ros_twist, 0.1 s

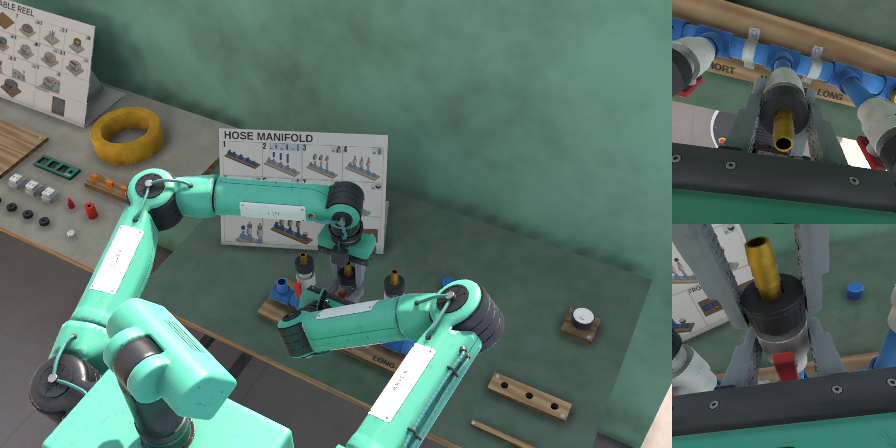R 610 8 162, 94 0 -34, 0 -100 0, 41. L 611 8 205, 0 0 -100, 8 -100 0, 41. Base. Camera -299 -540 1443, 59 37 -71, 49 -87 -5

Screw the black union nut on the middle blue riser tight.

right_twist: {linear: {x: 0.000, y: 0.000, z: 0.000}, angular: {x: 0.00, y: 0.00, z: 0.00}}
right_gripper: {position: 0.031}
left_twist: {linear: {x: 0.000, y: 0.000, z: 0.000}, angular: {x: -0.01, y: 0.04, z: -2.10}}
left_gripper: {position: 0.035}
cmd_vel: {linear: {x: 0.000, y: 0.000}, angular: {z: 0.00}}
